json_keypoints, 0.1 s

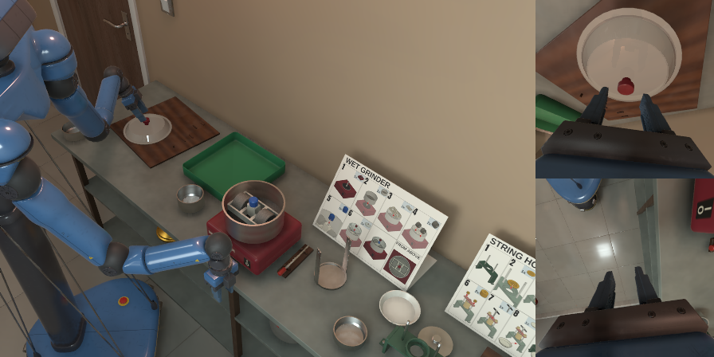R 567 -268 918, 0 0 -100, 73 68 0, 36. L 203 700 880, 41 0 -91, 0 100 0, 56. Base. Camera 656 -1190 2278, 4 72 -69, 100 -5 0
{"right": {"points": [567.1, -267.9, 1037.8, 546.8, -287.3, 917.8, 588.1, -249.1, 917.8]}, "left": {"points": [153.8, 700.0, 990.0, 202.7, 737.9, 880.3, 202.6, 661.5, 880.4]}, "base": [0.0, 0.0, 0.000]}

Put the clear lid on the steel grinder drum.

{"right": {"points": [567.5, -267.8, 1037.8, 547.1, -287.2, 917.8, 588.5, -249.0, 917.8]}, "left": {"points": [154.6, 700.6, 970.6, 203.3, 738.5, 860.9, 203.3, 662.1, 861.0]}, "base": [0.1, 0.0, 0.000]}
